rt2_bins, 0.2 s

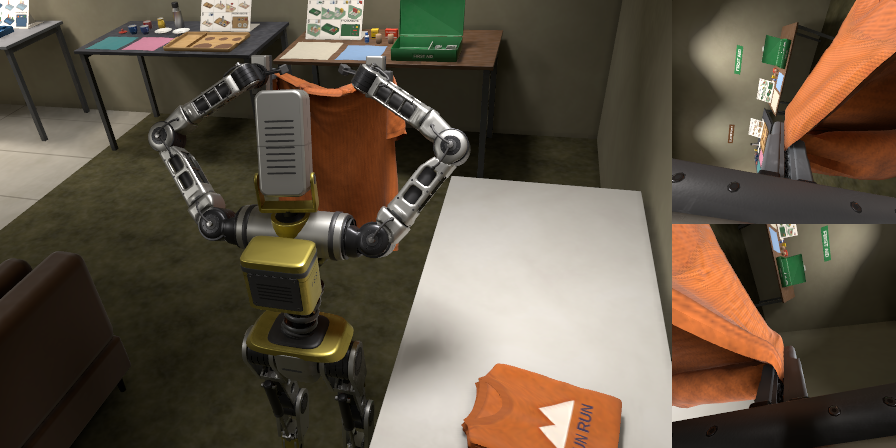R 490 -156 1497, 95 0 -32, 32 0 95, 3. L 489 183 1496, 95 0 -31, -31 1 -95, 3. Base. Camera -1126 -532 2133, 77 27 -57, 27 -96 -9

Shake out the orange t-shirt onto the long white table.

0 128 128 128 128 128 128 255 128 128 128 128 128 128 255 129 128 128
